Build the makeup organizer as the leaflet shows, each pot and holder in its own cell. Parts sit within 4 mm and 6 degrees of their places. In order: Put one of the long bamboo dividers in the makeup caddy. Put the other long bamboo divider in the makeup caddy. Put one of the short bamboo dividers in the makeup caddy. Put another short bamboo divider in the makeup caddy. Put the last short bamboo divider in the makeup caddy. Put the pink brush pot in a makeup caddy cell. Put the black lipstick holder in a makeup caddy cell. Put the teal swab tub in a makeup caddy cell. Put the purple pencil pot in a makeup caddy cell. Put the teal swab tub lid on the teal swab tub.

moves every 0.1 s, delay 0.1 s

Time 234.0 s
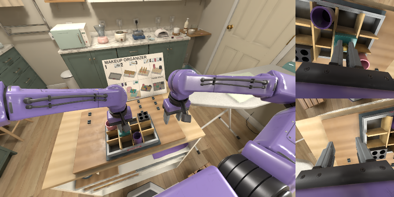C545 R529612323500600500404500471052e610553302 L471624318498600497405497470014e418534267

hold
hold
hold
hold
L500500500500500500519
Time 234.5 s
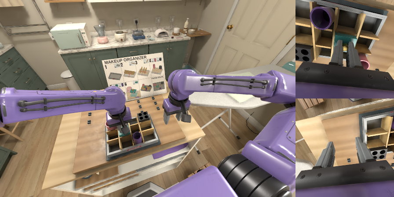C545 R529612323500600500404500471052e610553302 L471624318500600500405500469014e416534266

L500499500
L499493500
L497485499500500500503
L487477496
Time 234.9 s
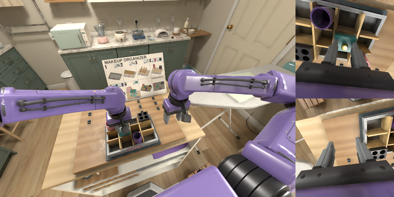C545 R529612323500600500404500471052e610553302 L471623318500600500405500469037e416533265

L474472491500500500511e478491478
L460472487e467492470
L449474484500500500511e462495464
L443478482e460498460
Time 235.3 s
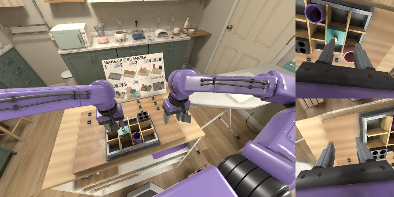C545 R529612323500600500404500471052e610553302 L463615315500600501405500469058e410531259

L442480481499500500509e462501459
L445483482e466503461
L451485484499500500503e471505465
L461489488e479505472
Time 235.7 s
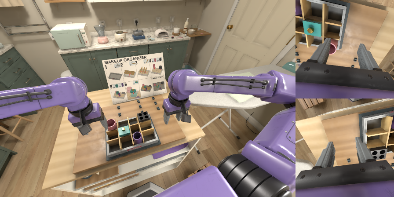C545 R529612323500600500404500471052e610554302 L445608310501600501405501470070e398530246

L472492491e486504481
L484495495e493502489
Le497501496
hold
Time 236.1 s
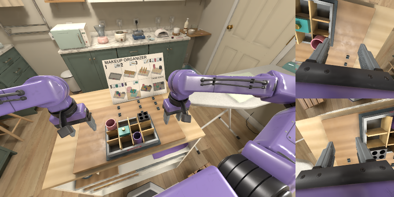C545 R529612323500600500404500471052e610553302 L436606307501600500405501470070e392532238

hold
hold
hold
hold
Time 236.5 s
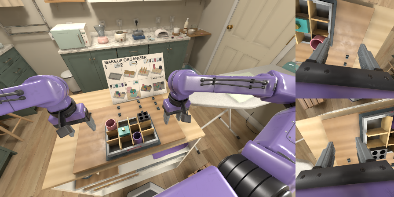C545 R529612323500600500404500471052e610553302 L436606307500600500405500470070e391532238

hold
hold
hold
hold
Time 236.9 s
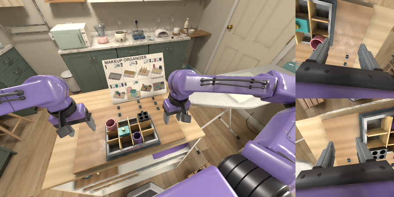C545 R529612323500600500404500471052e610553302 L436606307500600500405500470070e391532238

done
